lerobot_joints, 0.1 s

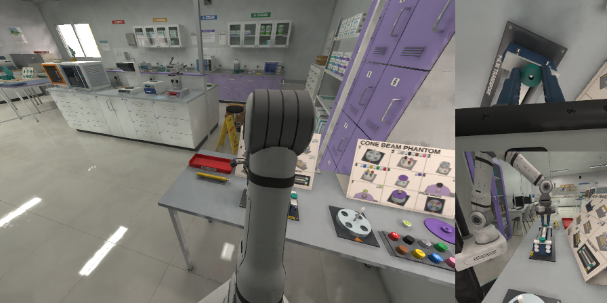R joints 37 13 120 0 47 71, 399 -254 94, 0 0 -100, 95 -31 0, 27. Torso joints 437. Base. Camera 0 105 638, 72 -42 -55, -51 -86 0
{"j1.pos": 37.0, "j2.pos": 12.7, "j3.pos": 119.8, "j4.pos": 0.2, "j5.pos": 47.5, "j6.pos": 70.6, "grip.pos": 24, "t1.pos": 437.1, "forward.pos": 0.0, "left.pos": 0.0, "turn_left.pos": 0.0}

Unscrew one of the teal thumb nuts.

{"j1.pos": 37.1, "j2.pos": 12.5, "j3.pos": 120.0, "j4.pos": 0.5, "j5.pos": 47.1, "j6.pos": 42.1, "grip.pos": 19, "t1.pos": 437.2, "forward.pos": 0.0, "left.pos": 0.0, "turn_left.pos": 0.0}
